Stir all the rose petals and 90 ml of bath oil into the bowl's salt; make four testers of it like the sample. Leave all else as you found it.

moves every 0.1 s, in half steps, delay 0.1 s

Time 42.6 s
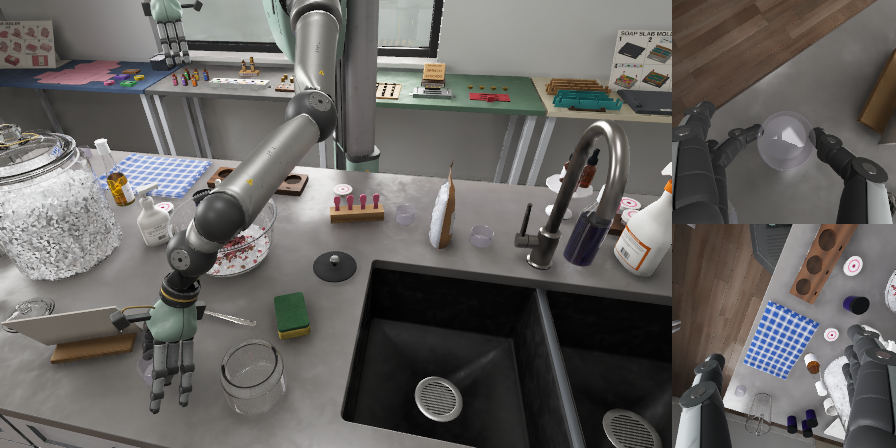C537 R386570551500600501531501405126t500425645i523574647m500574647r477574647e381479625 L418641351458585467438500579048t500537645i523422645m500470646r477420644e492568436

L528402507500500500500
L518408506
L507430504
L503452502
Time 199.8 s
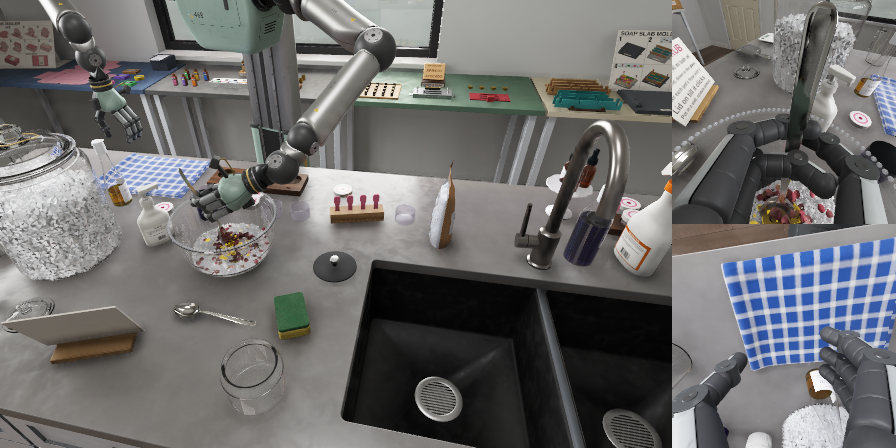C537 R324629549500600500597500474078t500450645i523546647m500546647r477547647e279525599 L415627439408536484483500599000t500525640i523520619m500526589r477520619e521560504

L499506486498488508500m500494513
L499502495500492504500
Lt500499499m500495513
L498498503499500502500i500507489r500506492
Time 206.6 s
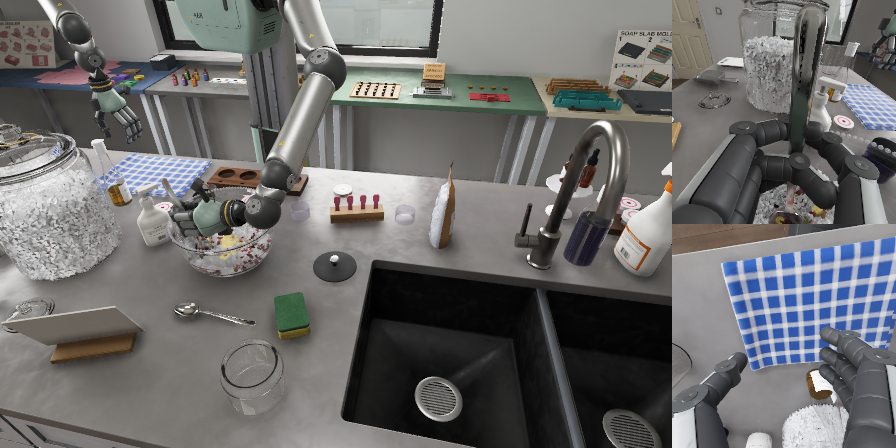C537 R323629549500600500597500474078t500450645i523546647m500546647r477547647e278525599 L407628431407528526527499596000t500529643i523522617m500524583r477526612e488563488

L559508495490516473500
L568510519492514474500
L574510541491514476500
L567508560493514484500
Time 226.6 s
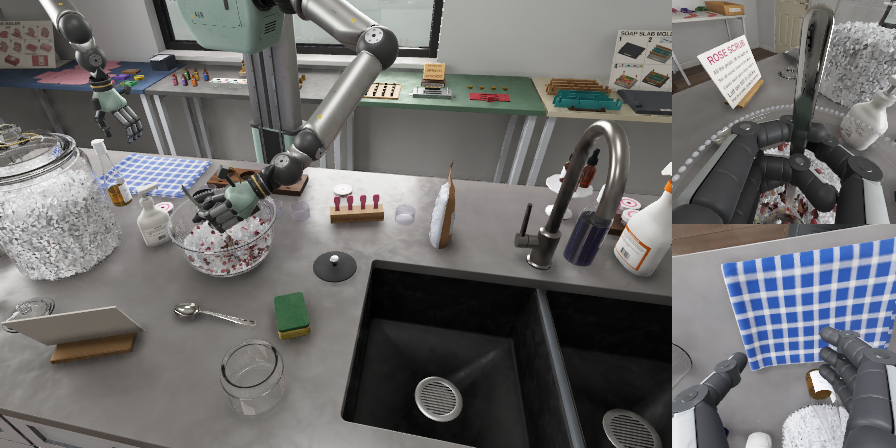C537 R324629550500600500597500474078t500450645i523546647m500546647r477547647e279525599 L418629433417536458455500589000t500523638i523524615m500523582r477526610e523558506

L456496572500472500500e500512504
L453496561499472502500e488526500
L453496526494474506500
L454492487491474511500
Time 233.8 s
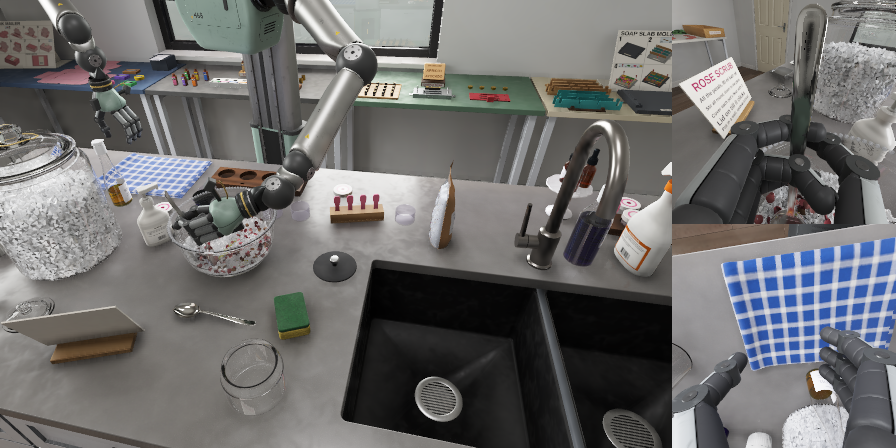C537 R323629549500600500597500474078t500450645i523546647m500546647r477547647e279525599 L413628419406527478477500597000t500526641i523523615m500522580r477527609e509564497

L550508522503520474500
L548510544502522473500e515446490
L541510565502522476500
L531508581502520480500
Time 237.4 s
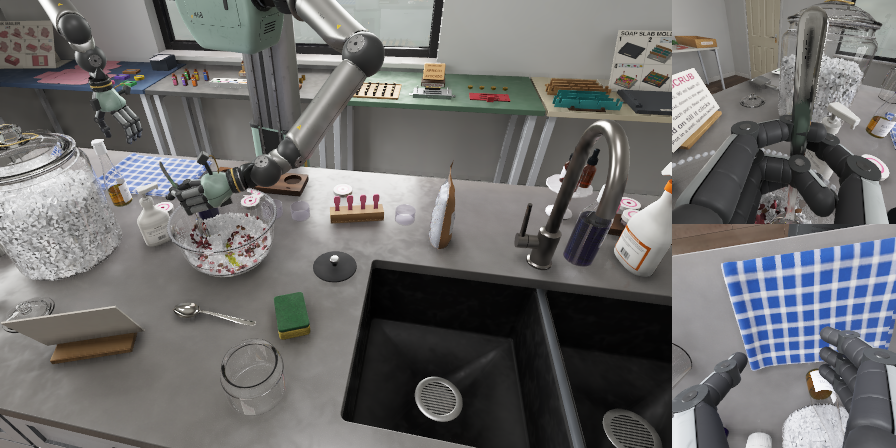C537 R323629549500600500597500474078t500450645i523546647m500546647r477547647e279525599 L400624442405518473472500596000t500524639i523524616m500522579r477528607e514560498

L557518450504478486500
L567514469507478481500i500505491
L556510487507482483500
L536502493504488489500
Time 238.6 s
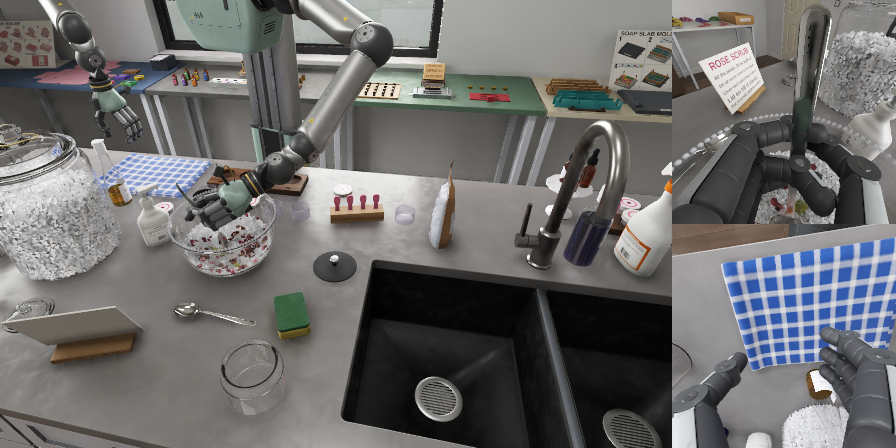C537 R324629549500600500597500474078t500450645i523546647m500546647r477547647e279525599 L416628430416532456453500588000t500524639i523524614m500522579r477528608e519555501

L502498504
hold
L501498503
hold
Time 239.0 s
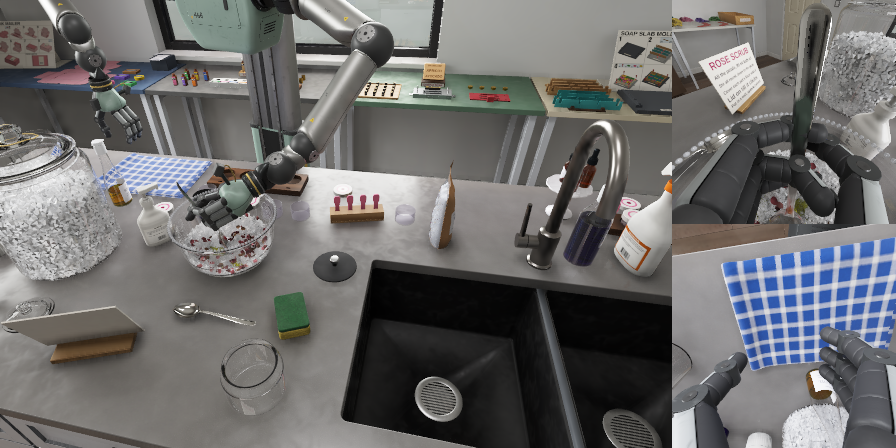C537 R324629549500600500597500474078t500450645i523546647m500546647r477547647e279525599 L416628430416532456453500588000t500524639i523524614m500522579r477527608e519555501

hold
hold
hold
hold
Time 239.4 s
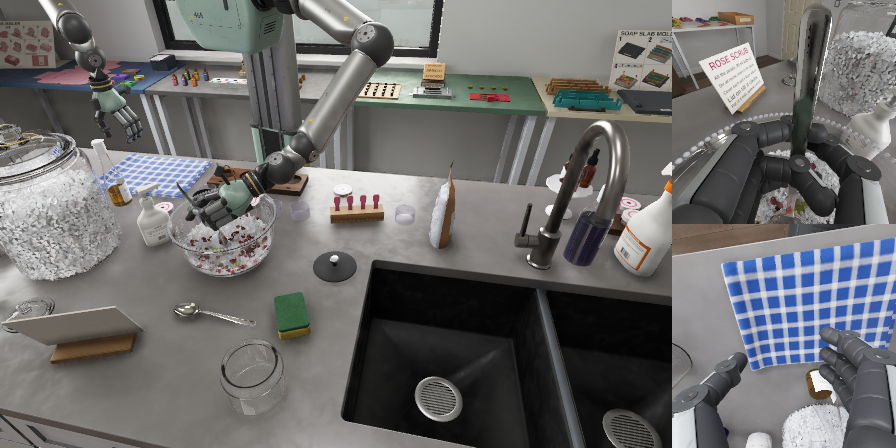C537 R324629549500600500597500474078t500450645i523546647m500546647r477547647e279525599 L416628430416532456453500588000t500524639i523524614m500522579r477527608e519555501

hold
hold
hold
hold
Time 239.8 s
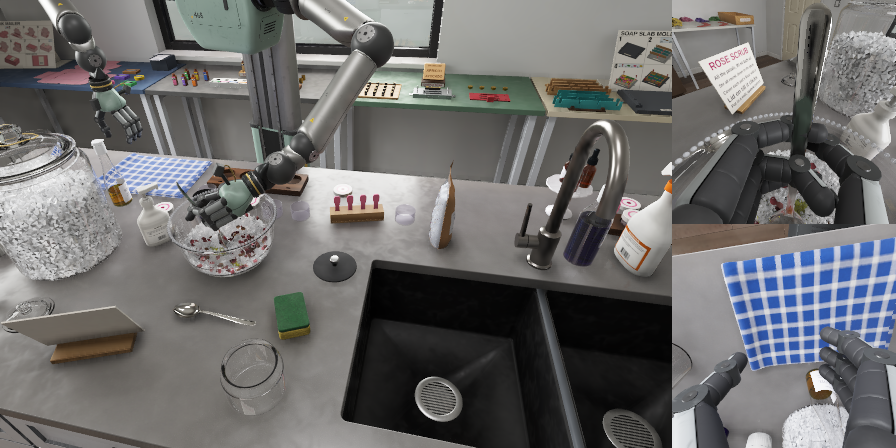C537 R324629549500600500597500474078t500450645i523546647m500546647r477547647e279525599 L416628430416532456453500588000t500524639i523524614m500522579r477527608e519555501

hold
hold
hold
hold
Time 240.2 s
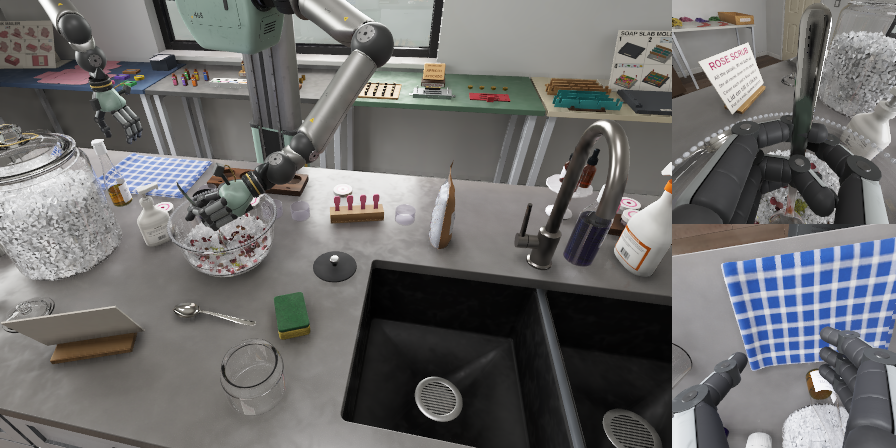C537 R324629549500600500597500474078t500450645i523546647m500546647r477547647e279525599 L416628430416532456453500588000t500524639i523524614m500522579r477528608e519555501

hold
hold
hold
hold
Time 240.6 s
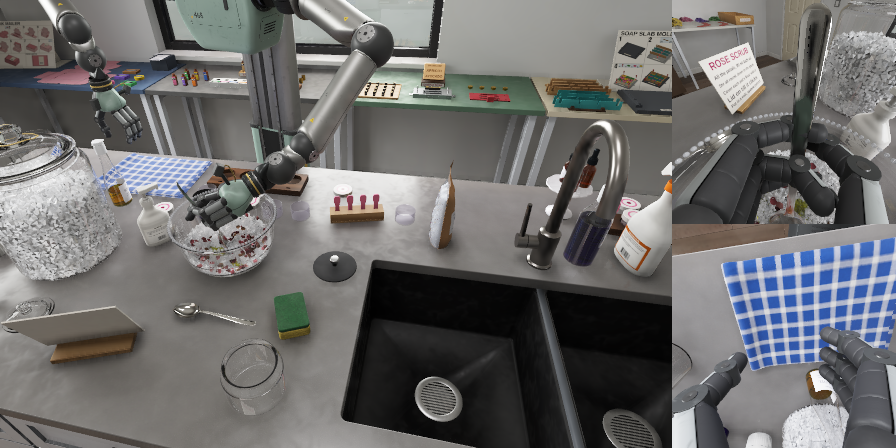C537 R324629549500600500597500474078t500450645i523546647m500546647r477547647e279525599 L416628430416532456453500588000t500524639i523524614m500522579r477527608e519555501

hold
hold
hold
hold
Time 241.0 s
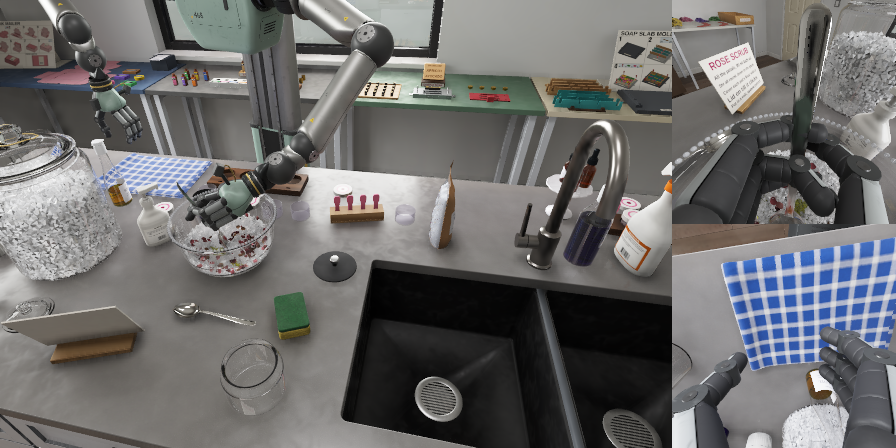C537 R324629549500600500597500474078t500450645i523546647m500546647r477547647e279525599 L416628430416532456453500588000t500524639i523524614m500522579r477528608e519555501

hold
hold
hold
hold
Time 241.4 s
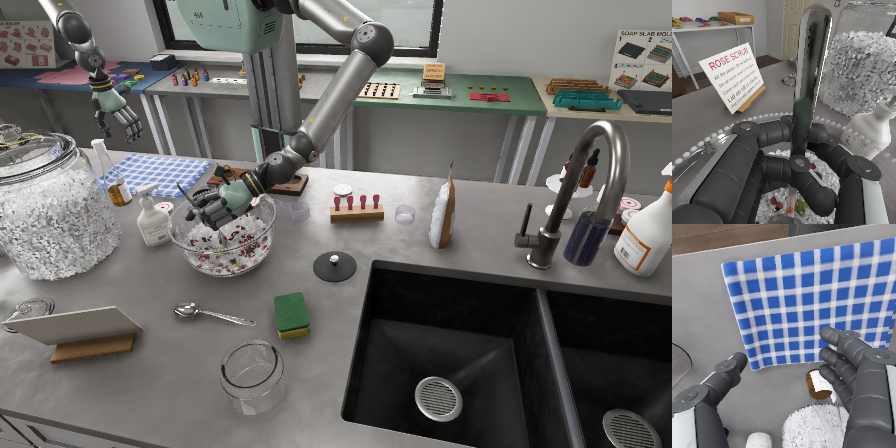C537 R324629549500600500597500474078t500450645i523546647m500546647r477547647e279525599 L416628430416532456453500588000t500524639i523524614m500522579r477528608e519555501

hold
hold
hold
hold
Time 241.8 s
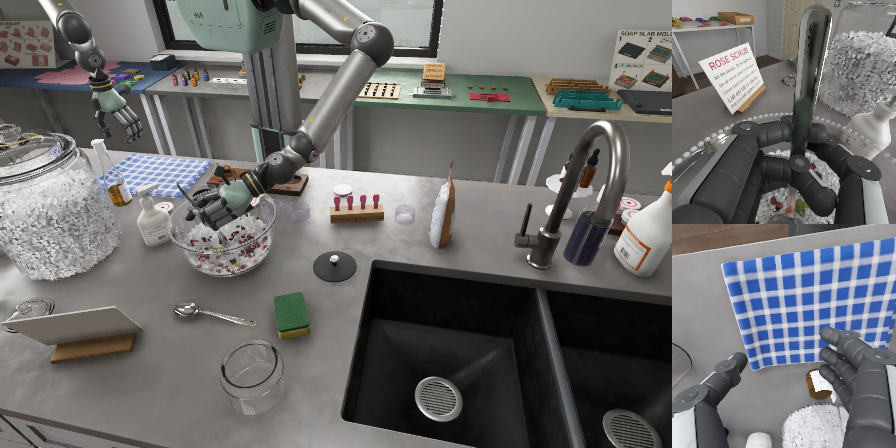C537 R324629549500600500597500474078t500450645i523546647m500546647r477547647e279525599 L416628430416532456453500588000t500524639i523524614m500522579r477528608e519555501

hold
hold
hold
hold
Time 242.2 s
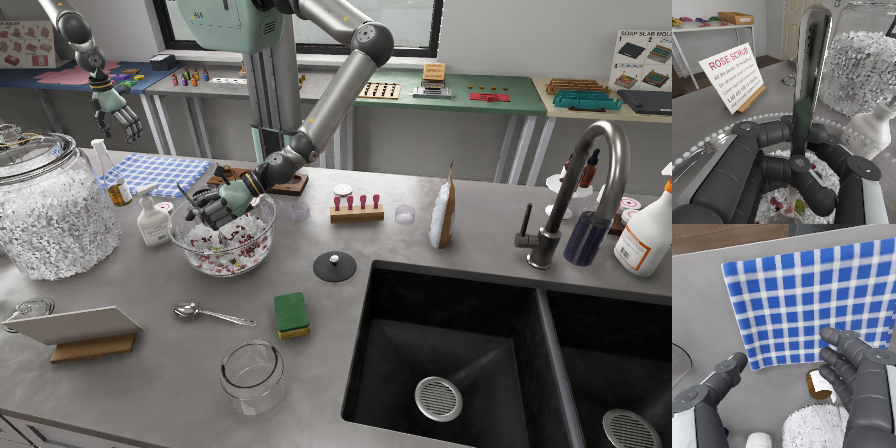C537 R324629549500600500597500474078t500450645i523546647m500546647r477547647e279525599 L416628430416532456453500588000t500524639i523524614m500522579r477528608e519555501

hold
hold
hold
hold
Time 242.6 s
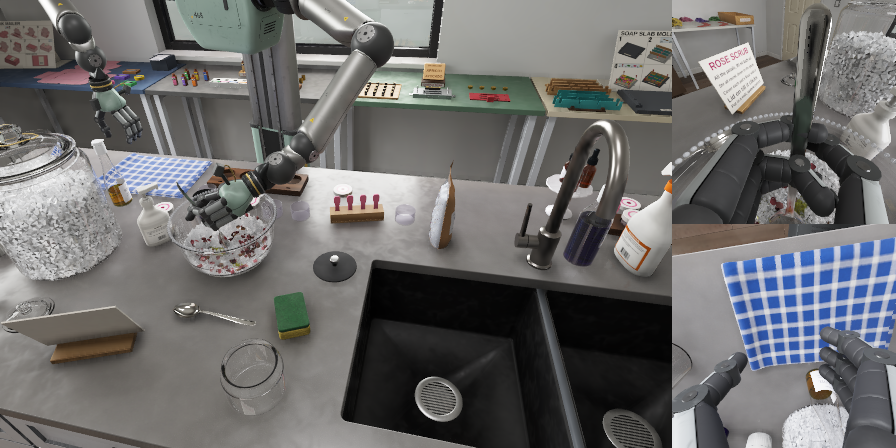C537 R324629549500600500597500474078t500450645i523546647m500546647r477547647e279525599 L416628430416532456453500588000t500524639i523524614m500522579r477528608e519555501

hold
hold
hold
hold
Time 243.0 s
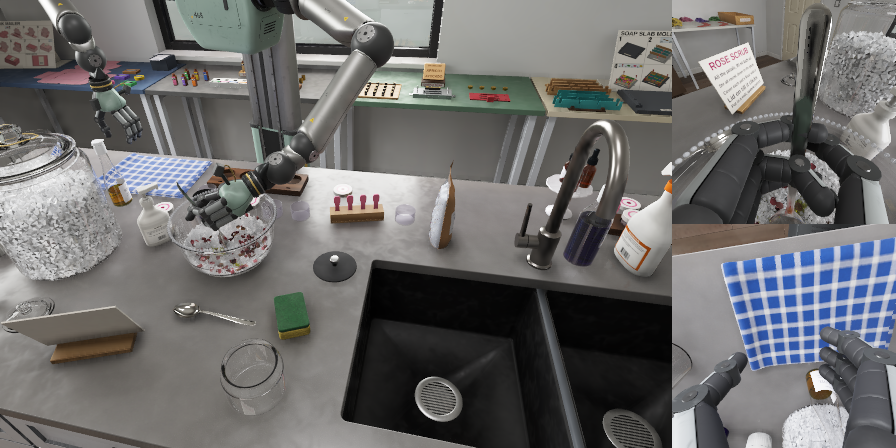C537 R324629549500600500597500474078t500450645i523546647m500546647r477547647e279525599 L416628430416532456453500588000t500524639i523524614m500522579r477528608e519555501

hold
hold
hold
hold
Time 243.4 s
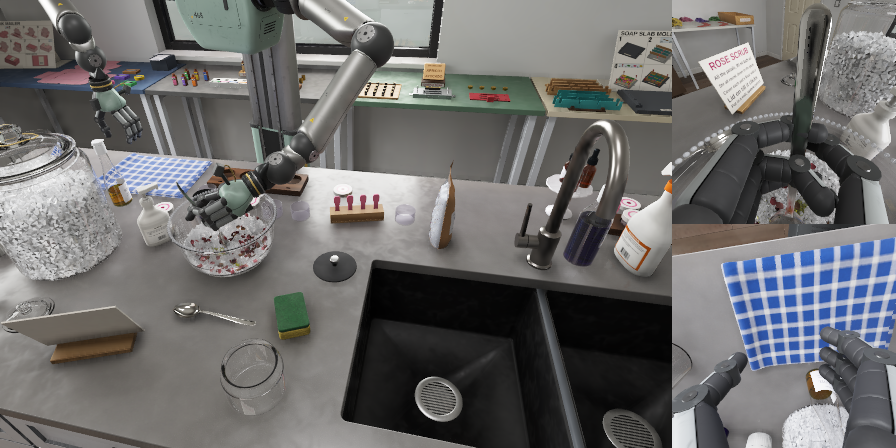C537 R324629549500600500597500474078t500450645i523546647m500546647r477547647e279525599 L416628430416532456453500588000t500524639i523524614m500521579r477528608e519555501

hold
hold
hold
hold
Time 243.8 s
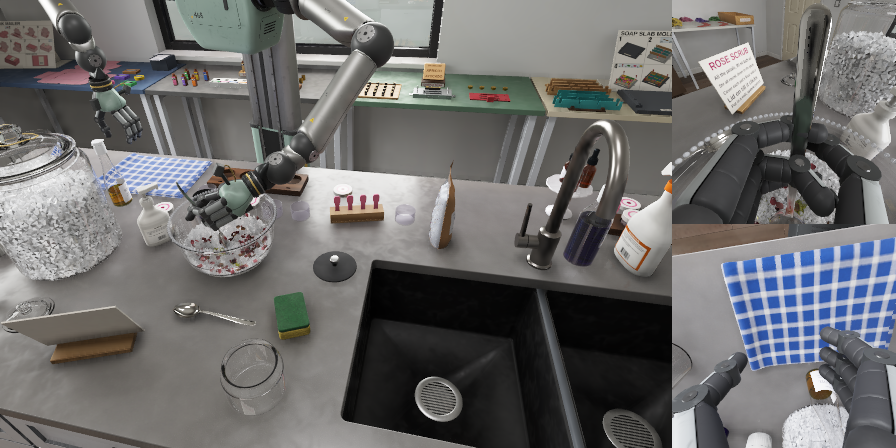C537 R324629549500600500597500474078t500450645i523546647m500546647r477547647e279525599 L416628430416532456453500588000t500524639i523524614m500521579r477528608e519555501

hold
hold
hold
hold
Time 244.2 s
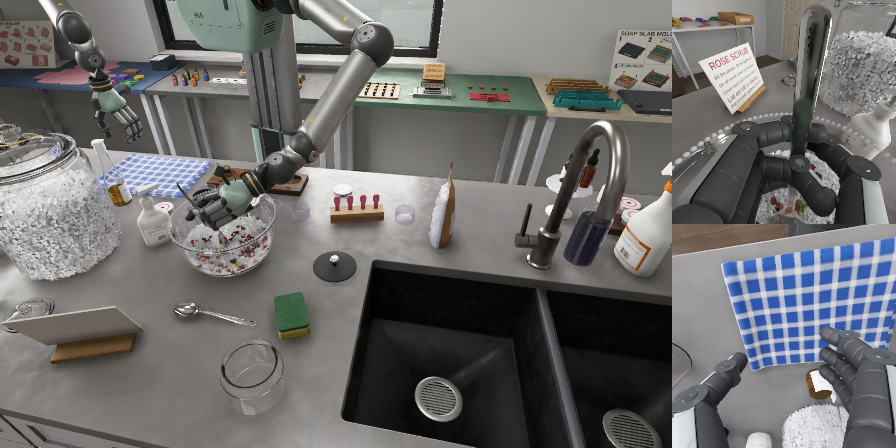C537 R324629549500600500597500474078t500450645i523546647m500546647r477547647e279525599 L416628430416532456453500588000t500524639i523524614m500521579r477528608e519555501

hold
hold
hold
hold
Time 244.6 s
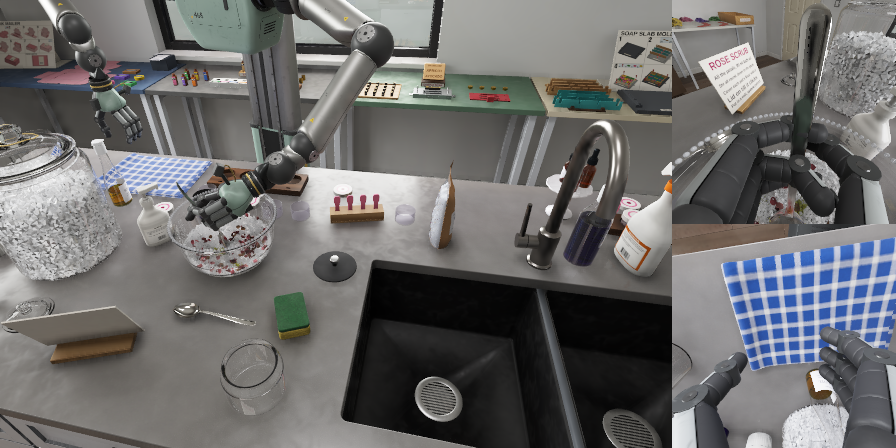C537 R324629549500600500597500474078t500450645i523546647m500546647r477547647e279525599 L416628430416532456453500588000t500524639i523524614m500521579r477528608e519555501

hold
hold
hold
hold
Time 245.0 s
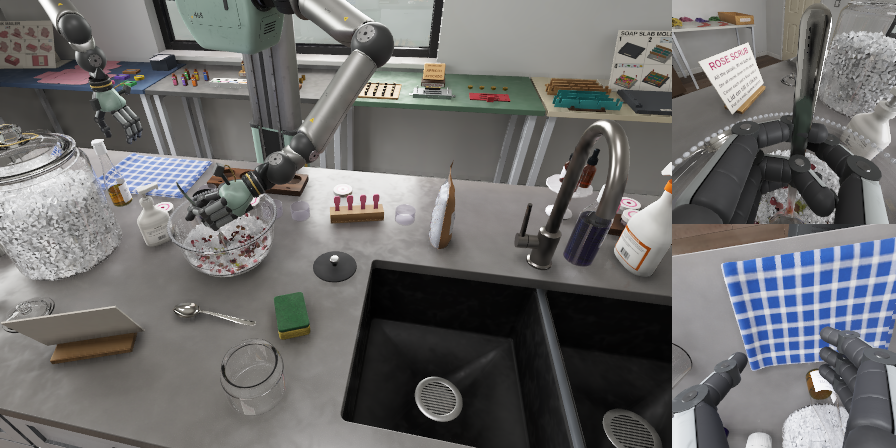C537 R324629549500600500597500474078t500450645i523546647m500546647r477547647e279525599 L416628430416532456453500588000t500524639i523524614m500521579r477528608e519555501

hold
hold
hold
hold
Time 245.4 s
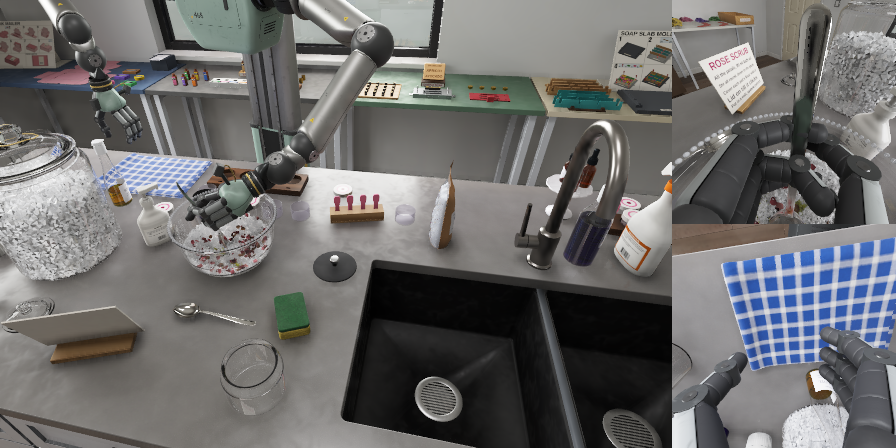C537 R324629549500600500597500474078t500450645i523546647m500546647r477547647e279525599 L416628430416532456453500588000t500524639i523524614m500521579r477528608e519555501

hold
hold
hold
hold
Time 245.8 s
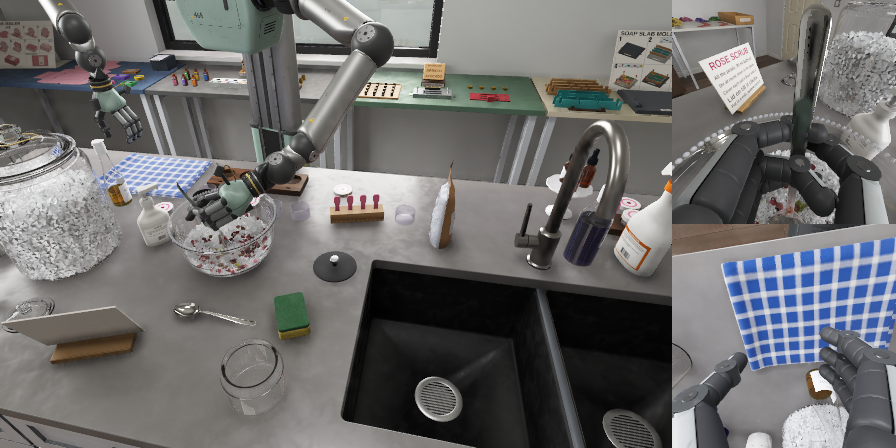C537 R324629549500600500597500474078t500450645i523546647m500546647r477547647e279525599 L416628430416532456453500588000t500524639i523524614m500521579r477528608e519555501

hold
hold
hold
hold
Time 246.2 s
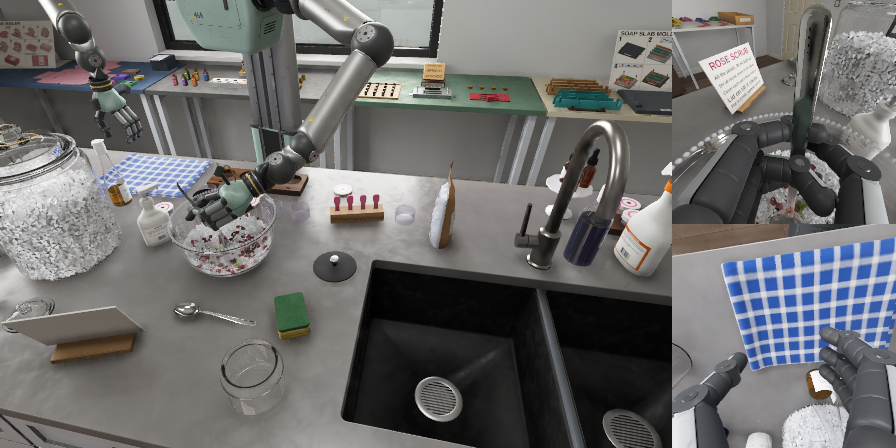C537 R324629549500600500597500474078t500450645i523546647m500546647r477547647e279525599 L416628430416532456453500588000t500524639i523524614m500521579r477528608e519555501

hold
hold
hold
hold
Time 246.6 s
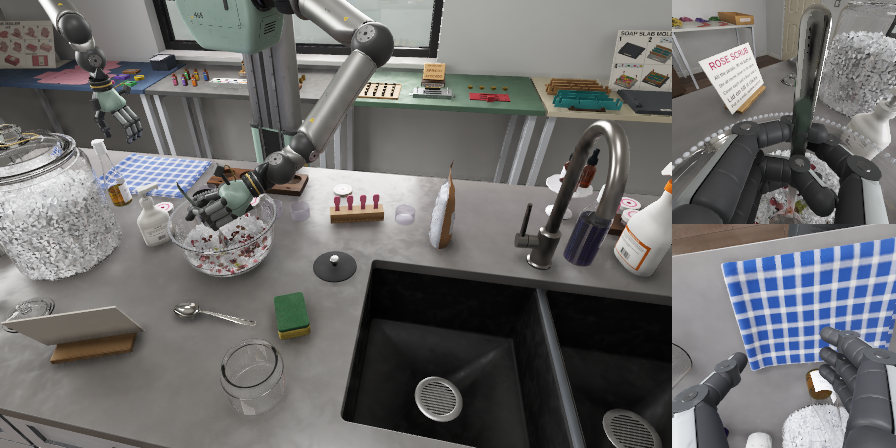C537 R324629549500600500597500474078t500450645i523546647m500546647r477547647e279525599 L416628430416532456453500588000t500524639i523524614m500521579r477528608e519555501

hold
hold
hold
hold
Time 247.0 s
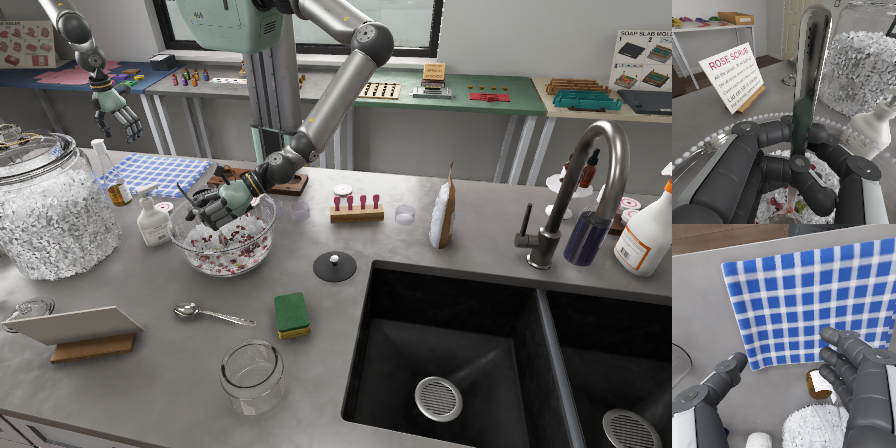C537 R324629549500600500597500474078t500450645i523546647m500546647r477547647e279525599 L416628430416532456453500588000t500524639i523524614m500521579r477528608e519555501

hold
hold
hold
hold
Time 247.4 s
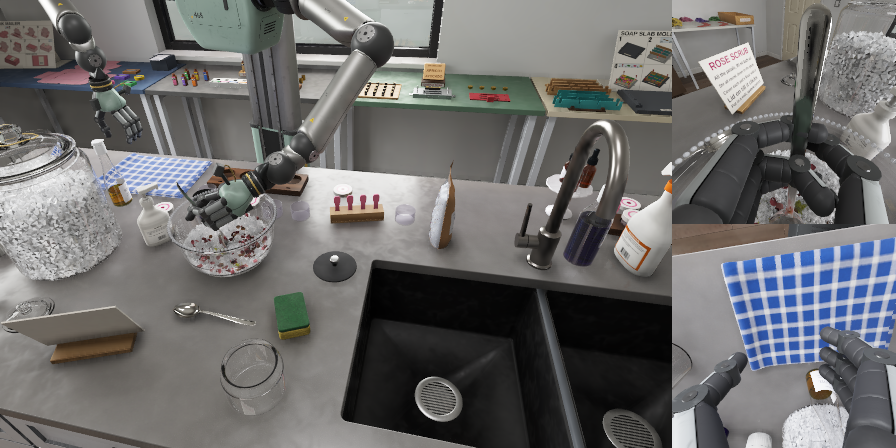C537 R324629549500600500597500474078t500450645i523546647m500546647r477547647e279525599 L416628430416532456453500588000t500524639i523524614m500521579r477528608e519555501

hold
hold
hold
hold
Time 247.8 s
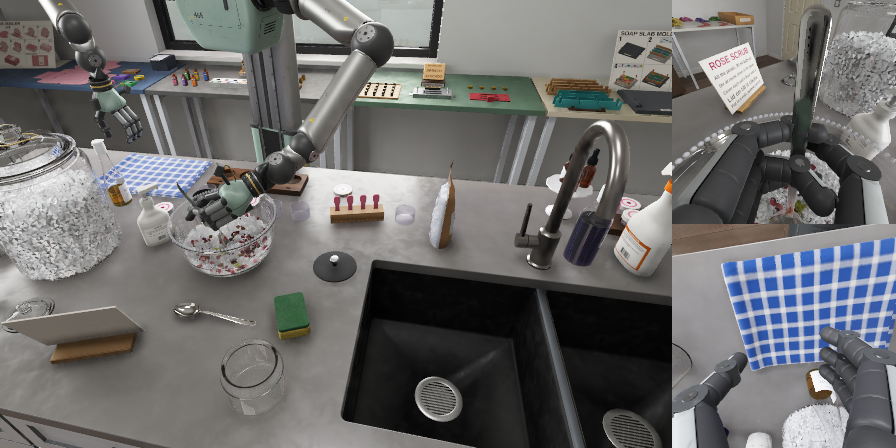C537 R324629549500600500597500474078t500450645i523546647m500546647r477547647e279525599 L416628430416532456453500588000t500524639i523524614m500521579r477528608e519555501

hold
hold
hold
hold
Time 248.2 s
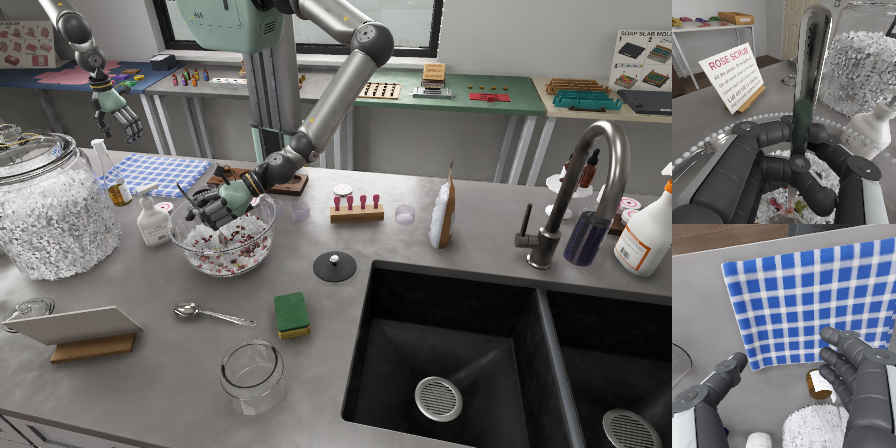C537 R324629549500600500597500474078t500450645i523546647m500546647r477547647e279525599 L416628430416532456453500588000t500524639i523524614m500521579r477528608e519555501

hold
hold
L497496505500504500500
L490496508500512500500
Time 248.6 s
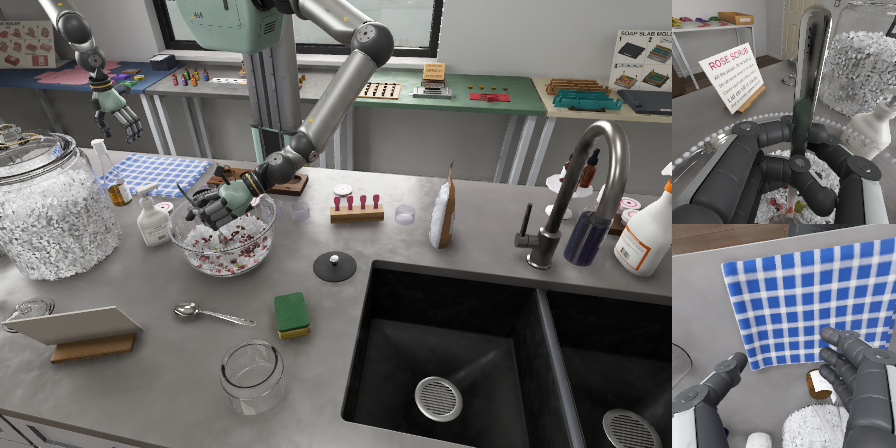C537 R324629549500600500597500474078t500450645i523546647m500546647r477547647e279525599 L416628431416532456454500589000t500524639i523524614m500521579r477528608e519555501

L483494513500522500500
L478494517499530502500
L476492521501534503500
L476494521501534498500
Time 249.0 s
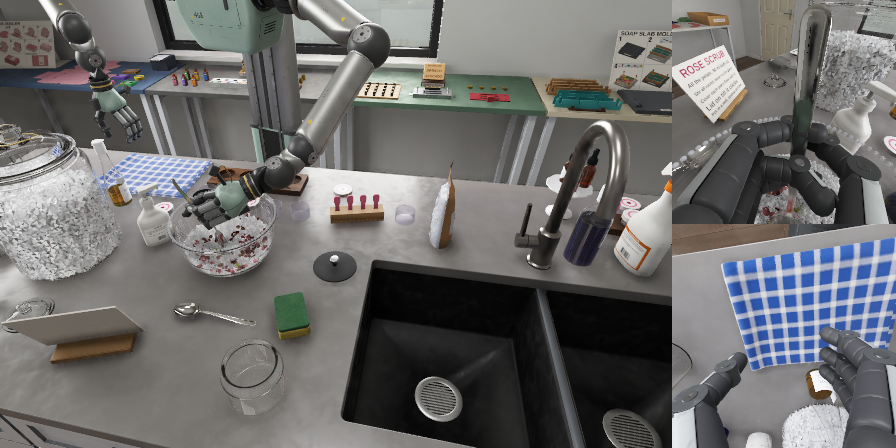C537 R324629549500600500597500474078t500450645i523546647m500546647r477547647e279525599 L411627434408531475474500596000t500524639i523524614m500521579r477528608e516555498

L482502515503526488500
L490512508504514477500
L499520506505506468500e482468480
L501524505503502463500e480466479
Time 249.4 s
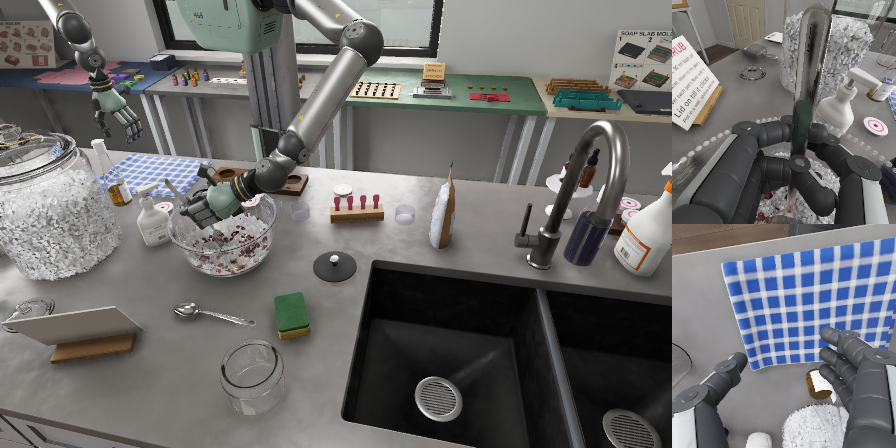C537 R324629549500600500597500474078t500450645i523546647m500546647r477547647e279525599 L409631436411545488486499599000t500524639i523524614m500521579r477527608e512551494

L505526503504502461500e475468479
L509532505504500461500e471474478
L511532504504500461500e466476478
L516532505504500461500e462478478
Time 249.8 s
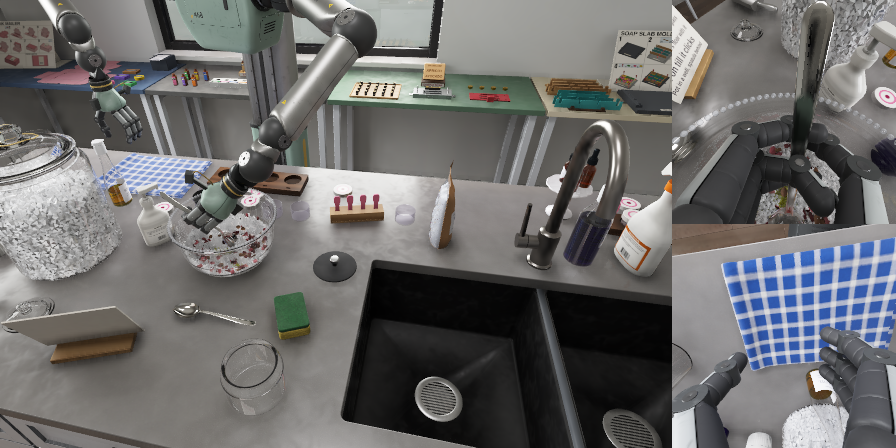C537 R323629549500600500597500474078t500450645i523546647m500546647r477547647e279525599 L410638437427568490486500599000t500524639i523524614m500522579r477527608e507545490

L521528503504500461500
L525522505504502461500
L522506506504502461500e457484479
L520490505504500461500e457482482
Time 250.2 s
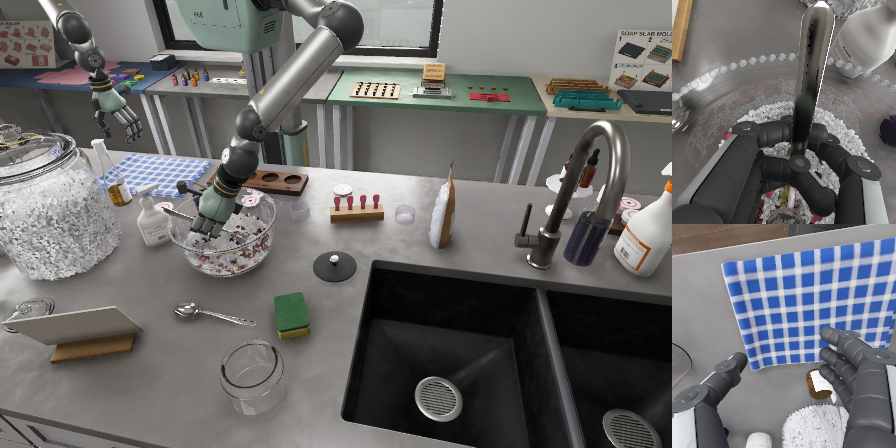C537 R323629549500600500597500474078t500450645i523546647m500546647r477547647e279525599 L415644437450586493487500599000t500524639i523524614m500522579r477527608e499541486

L508472502504500461500e441472477
L494458499504500461500e419460471
L478448499504500461500
L471444502504500461500
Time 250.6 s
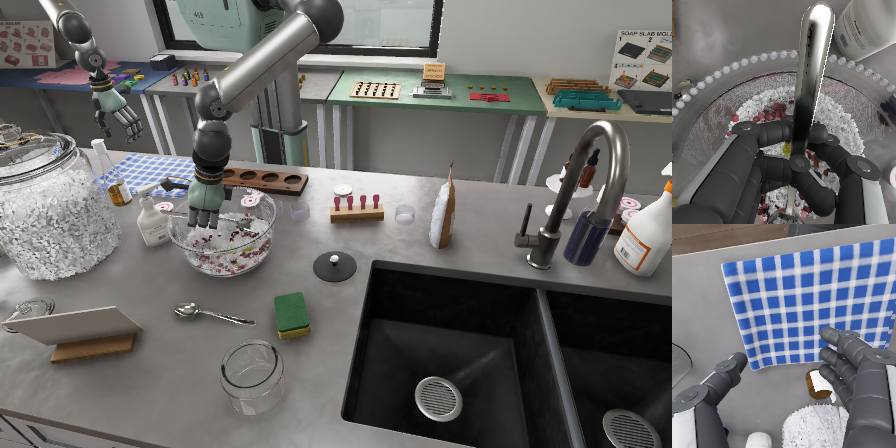C537 R324629549500600500597500474078t500450645i523546647m500546647r477547647e279525599 L416637437475597496486500599000t500524639i523524614m500522579r477527608e485534481

L471438518503506467500
L479442541502512476500
L493460572502522485500
L505478598501530494500e514474504
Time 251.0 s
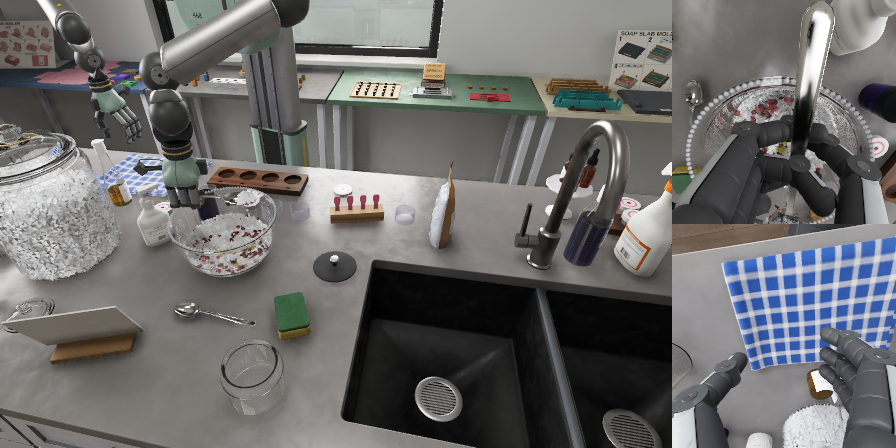C537 R323629549500600500597500474078t500450645i523546647m500546647r477547647e278525599 L411626446494600499496500600000t500524639i523524614m500522579r477527608e475525480

L513492609501534498500
L513496612500534500500
L514498610502534501500
L517498610503534499500e519496504
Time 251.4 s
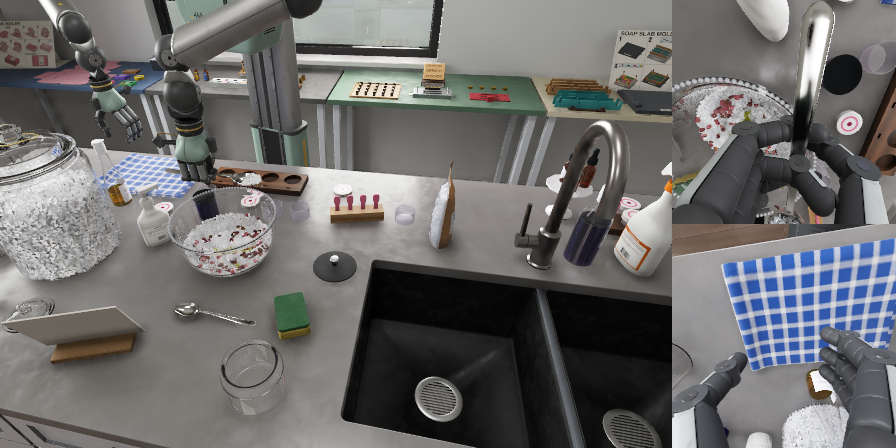C537 R324629550500600500597500474078t500450645i523546647m500546647r477547647e279525599 L413625470494600501521501598000t500524639i523524614m500522579r477527608e483523481

L521498607501534498500e517494503
L522500605500534500500e512498503
L526516603503532499500e507510500
L525536596503530499500e498524496
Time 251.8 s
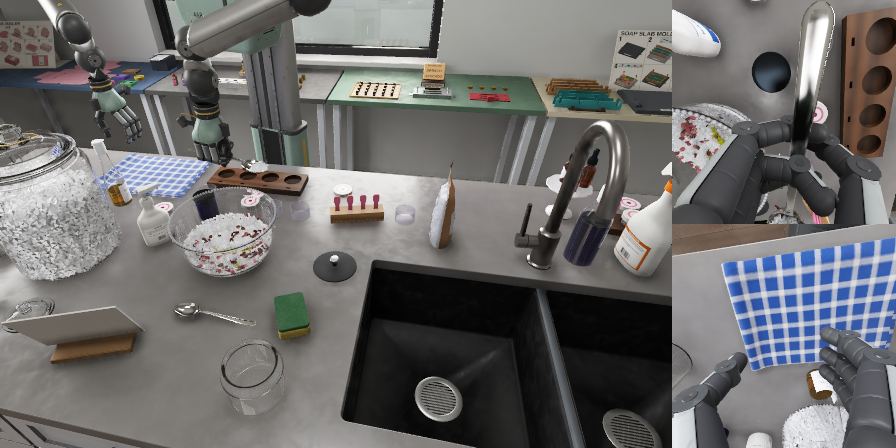C537 R323629550500600500597500474078t500450645i523546647m500546647r477547647e279525599 L418627493495600502546500589000t500524639i523524614m500522579r477527608e486523482

L516566560502518501500e487544495
L505592526502508504500e488556493
L500590504504502505500
L502578501e500556500
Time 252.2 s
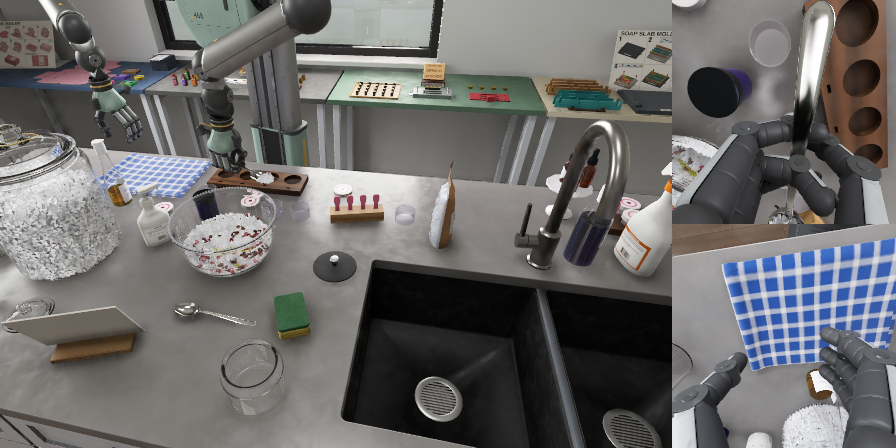C537 R323629549500600500597500474078t500450645i523546647m500546647r477547647e279525599 L419644501493600505553500585000t500524639i523524614m500522579r477527608e484534481

L502552501e502552504
L502528504e508532502
L502510504499500502500
hold
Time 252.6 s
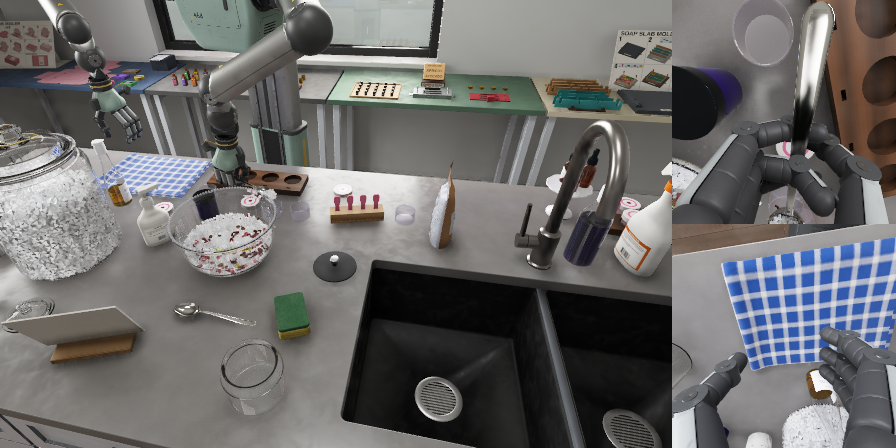C537 R323629550500600500597500474078t500450645i523546647m500546647r477547647e279525599 L420653501493600505553500585000t500524639i523524614m500522579r477527608e485542482

hold
L500498500
hold
hold
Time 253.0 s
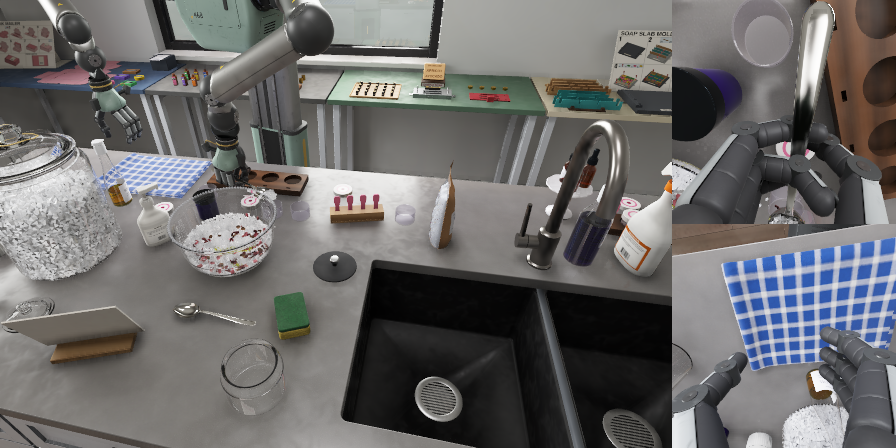C537 R323629549500600500597500474078t500450645i523546647m500546647r477547647e279525599 L420653501492600505553500585000t500524639i523524614m500522579r477527608e485542482

hold
L502498501
hold
hold
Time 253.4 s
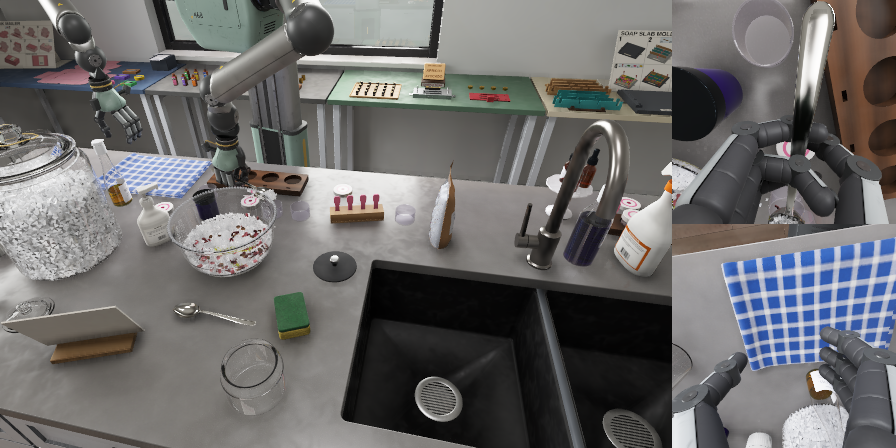C537 R323629550500600500597500474078t500450645i523546647m500546647r477547647e279525599 L420653501492600505553500585000t500524639i523524614m500522579r477527608e485542482

hold
L500496504
L499494506
L500488507507500508500
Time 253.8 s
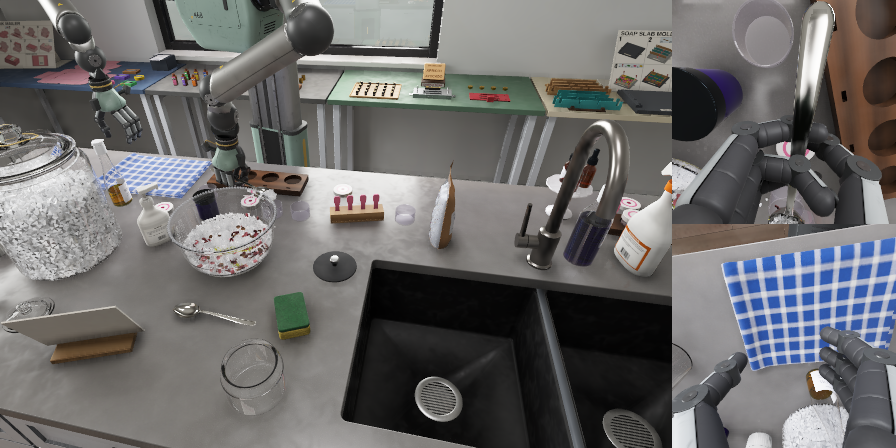C537 R323629549500600500597500474078t500450645i523546647m500546647r477547647e279525599 L419652501492600505553500585000t500524639i523524614m500522579r477527608e485542482

L502482504514500520500
L509478501519498527500
L513476498520498530500
L512472495520500530500
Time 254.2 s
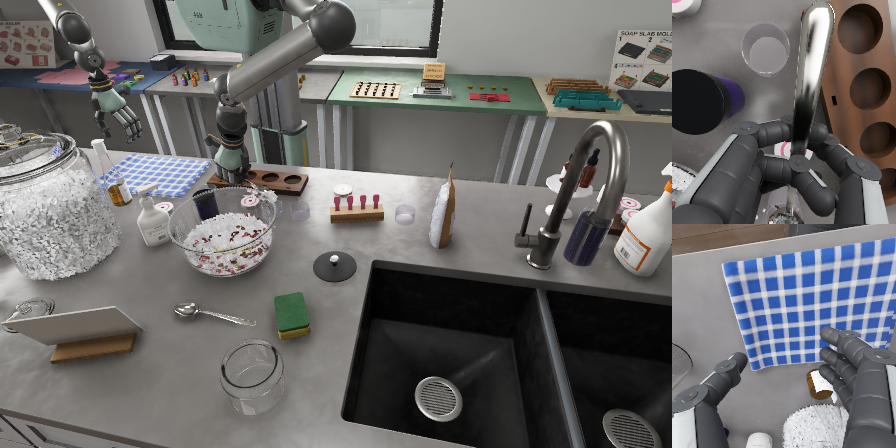C537 R323629550500600500597500474078t500450645i523546647m500546647r477547647e278525599 L420648501474595516553500585000t500524639i523524614m500522579r477527608e502541487

L510468494520500530500
L510466494520500530500
L513464494520500530500
L516464493520500530500
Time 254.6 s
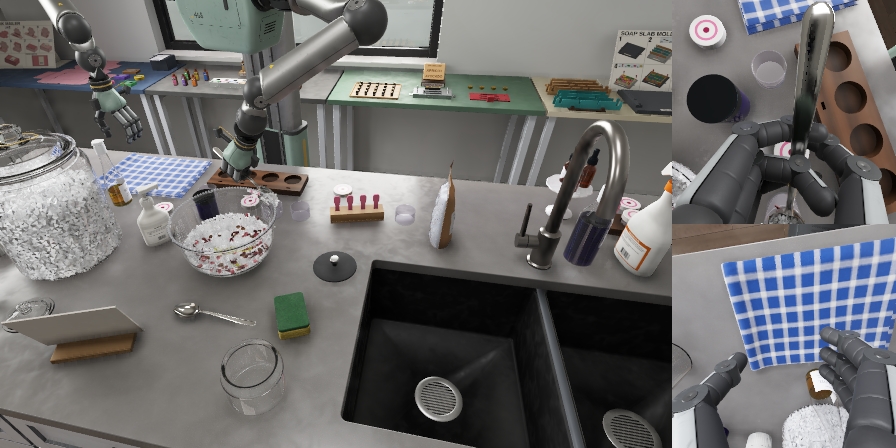C537 R323629549500600500597500474078t500450645i523546647m500546647r477547647e279525599 L422640500453583529553500585000t500524639i523524614m500522579r477527608e517540496

L517466491521500531500
L519466491520500530500
L520466489520498530500
L521466487520498530500
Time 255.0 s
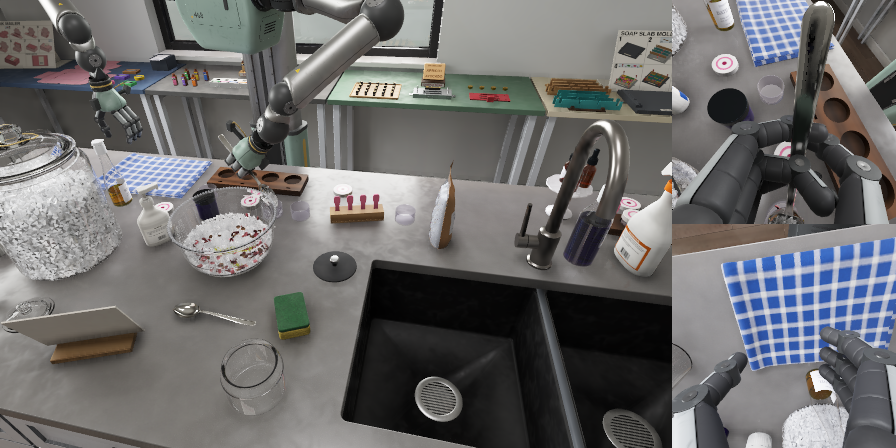C537 R324629549500600500597500474078t500450645i523546647m500546647r477547647e279525599 L426633498438568539553500585000t500524639i523524614m500522579r477527608e524540501

L524468486520500530500
L524472486520500530500
L525474485520500530500
L525476485520500530500e496506500
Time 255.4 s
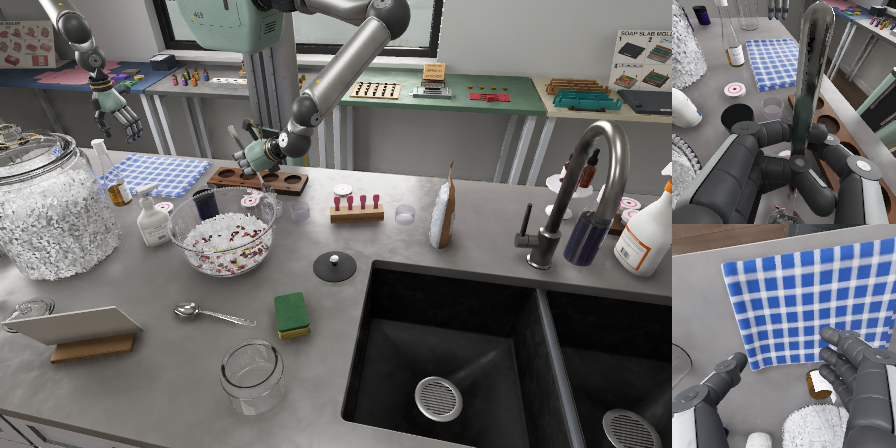C537 R324629549500600500597500474078t500450645i523546647m500546647r477547647e279525599 L432626493423543548553500585000t500524639i523524614m500522579r477527608e528542505

L524478486517500526500
L519482491512500519500
L512490495509500512500
hold
